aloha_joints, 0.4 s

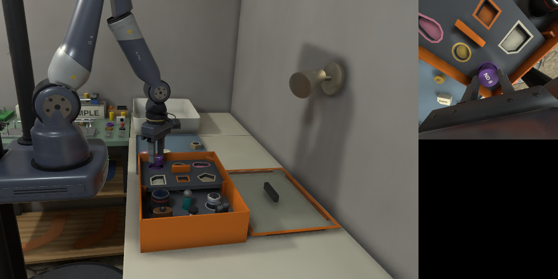R joints -14 29 124 0 28 48, 331 65 106, 0 0 -100, -57 -82 0, 42. Torso joints 503. Base. Camera 269 -869 533, 23 90 -36, 97 -22 7
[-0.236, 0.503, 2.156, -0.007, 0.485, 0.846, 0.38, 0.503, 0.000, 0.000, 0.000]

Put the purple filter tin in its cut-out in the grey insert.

[-0.234, 0.514, 2.156, -0.007, 0.473, 0.846, 0.29, 0.503, 0.000, 0.000, 0.000]
